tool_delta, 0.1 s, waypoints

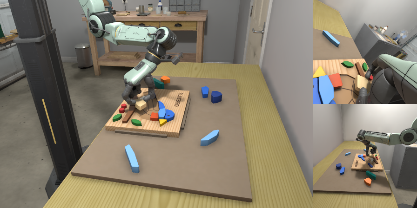R -83 436 838, -3 100 -2, -89 -4 -46, 19, tips 22 29 129, 23 81 131, 8 54 76, -13 52 67. Base. Camera 509, -2 47 88, 100 4 0

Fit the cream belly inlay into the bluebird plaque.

R499500503500500499486t500506498i501493497m500499501r500500500 B500500500
